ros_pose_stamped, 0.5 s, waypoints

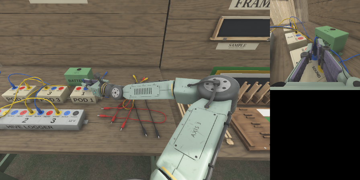R 770 274 102, 51 85 -17, 86 -51 -1, 11. Base. Head 0 40. Camera 241 0 501, 77 0 -64, 0 -100 0
pose: {position: {x: 0.7704, y: 0.2745, z: 0.1017}, orientation: {x: -0.668, y: -0.373, z: -0.558, w: 0.321}}
gripper: {position: 0.0107}
base: {forward: 0.0000, left: 0.0000, turn_left: 0.000}
head: {pan: 0.000, tilt: 0.700}

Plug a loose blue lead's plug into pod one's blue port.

pose: {position: {x: 0.7716, y: 0.2756, z: 0.0858}, orientation: {x: -0.678, y: -0.378, z: -0.545, w: 0.316}}
gripper: {position: 0.0004}
